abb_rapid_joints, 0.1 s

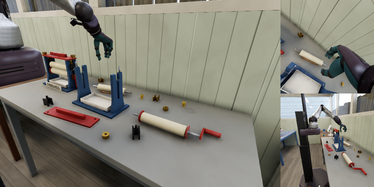R joints -60 57 -73 124 -65 -48 92, 511 42 254, 4 0 -100, 99 11 4, 48, tips 15 15 124, 24 78 125, 7 78 126, -10 40 66, -22 39 60. Torso joints 827. Base. Camera -84 -565 397, 78 48 -40, 53 -85 2
MoveAbsJ [-59.9,56.9,-73.3,123.7,-64.6,-47.9,91.6], vmax, fine, tool0;
g_MoveTo 48.2;
Set_thumb [14.8,15.1,124.5];
Set_index [23.6,78.5,125.1];
Set_middle [6.5,78.3,125.5];
Set_ring [-9.9,40.1,66.0];
Set_little [-21.6,38.9,59.6];
Set_torso [826.8];
Set_base [0.0,0.0,0.0];

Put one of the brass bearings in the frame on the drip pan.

MoveAbsJ [-53.0,61.4,-60.9,114.9,-53.3,-43.9,87.2], vmax, fine, tool0;
g_MoveTo 48.0;
Set_thumb [15.0,15.1,124.1];
Set_index [23.7,78.4,125.1];
Set_middle [6.5,78.1,125.2];
Set_ring [-9.9,40.2,65.3];
Set_little [-21.2,38.8,58.8];
Set_base [-0.1,0.0,0.0];
